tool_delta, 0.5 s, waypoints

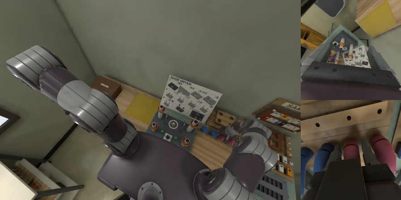R 560 963 254, 1 100 0, 89 -1 -46, 56. L -296 639 309, 44 90 6, -14 1 99, 94. Base. Camera 992, 0 85 53, 100 0 0

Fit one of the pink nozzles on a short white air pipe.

R500500500500500500446 L500500500500500500500 B500500500
